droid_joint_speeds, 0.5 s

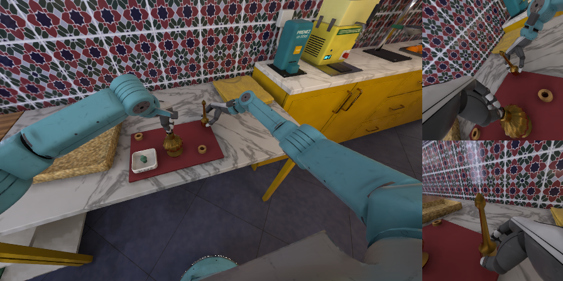R joints 63 20 -35 41 88 -53 -8, 678 -160 855, -11 69 -72, 98 17 2, 29, tips 15 24 124, 21 68 125, 4 68 125. L joints 84 17 -75 89 47 -76 50, 580 5 950, 0 0 -100, -94 34 0, 3, tips 16 -37 124, 22 -55 125, 4 -55 126. Torso joints 276. Base. Camera 156 -23 1328, 63 -20 -75, -30 -95 0

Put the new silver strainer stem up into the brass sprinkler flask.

[0.00, 0.00, 0.00, -0.01, 0.00, 0.00, -0.01, 0.85, 0.000, 0.000, 0.000, 0.000, 0.000, 0.000, 0.000, 0.000, 0.000, -0.02, 0.00, -0.01, -0.01, -0.02, 0.02, 0.00, 1.00, 0.000, -0.004, -0.001, 0.000, 0.000, 0.000, 0.000, 0.000, 0.000, 0.000, 0.000, 0.000, 0.000]
